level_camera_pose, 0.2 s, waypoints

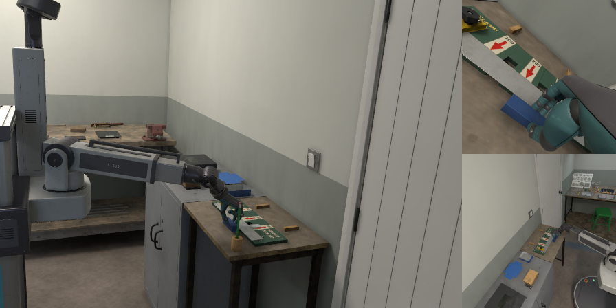R 50 705 1672, 0 100 0, 92 0 39, 18, tips 15 31 121, 23 65 123, 6 64 123, -8 29 64, -17 31 57. Base. Camera 739, 2 24 97, 100 -7 0
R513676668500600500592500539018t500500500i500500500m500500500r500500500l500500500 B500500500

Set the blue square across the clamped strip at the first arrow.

R514677668500600500592500539004t500514495i499492498m500491496r500500498l500499501
